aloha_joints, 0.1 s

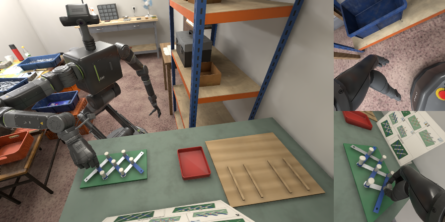R joints 95 88 -95 114 59 -58 50, 452 -450 896, 2 -1 -100, 97 -25 3, 2, tips 15 34 124, 17 57 125, 7 45 63, -10 43 56, -22 42 51. L joints -1 42 -61 47 56 -7 65, 102 400 347, -26 -48 -84, -57 -62 53, 96, tips 15 12 123, 21 -106 124, 4 -106 125, -13 -107 122, -28 -104 102. Torso joints 239. Base. Camera 927 -573 1472, -43 63 -65, 86 51 -6
[-0.024, 0.730, -1.073, 0.829, 0.984, -0.116, 1.129, 1.00, 0.015, 0.012, 0.123, 0.021, -0.106, 0.124, 0.004, -0.106, 0.125, -0.013, -0.107, 0.122, -0.028, -0.104, 0.102, 1.657, 1.544, -1.658, 1.997, 1.031, -1.011, 0.874, 0.02, 0.015, 0.034, 0.124, 0.017, 0.057, 0.125, 0.007, 0.045, 0.063, -0.010, 0.043, 0.056, -0.022, 0.042, 0.051, 0.239, 0.000, 0.000, 0.000]

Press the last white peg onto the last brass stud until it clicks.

[-0.025, 0.730, -1.071, 0.830, 0.983, -0.117, 1.129, 1.00, 0.015, 0.012, 0.123, 0.021, -0.106, 0.124, 0.004, -0.106, 0.125, -0.013, -0.107, 0.122, -0.028, -0.104, 0.102, 1.654, 1.545, -1.660, 1.995, 1.029, -1.004, 0.873, 0.00, 0.018, 0.058, 0.115, 0.021, 0.032, 0.114, 0.007, 0.045, 0.064, -0.010, 0.043, 0.056, -0.022, 0.042, 0.051, 0.239, 0.000, 0.000, 0.000]
